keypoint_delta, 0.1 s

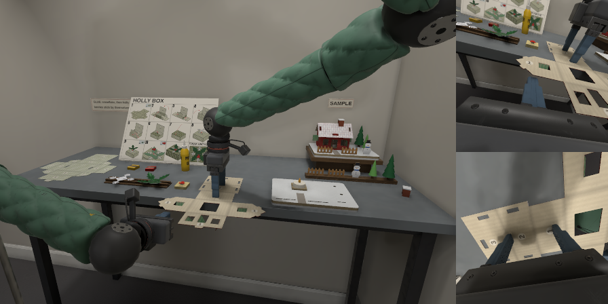R -28 321 708, 0 100 0, -19 0 -98, 80. L -168 348 580, 18 26 95, 98 0 -19, 0. Base. Camera 334, 0 28 96, 100 0 0

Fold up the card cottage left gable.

R501508500500499505498499496 L505476515504501498496501500 B500500500
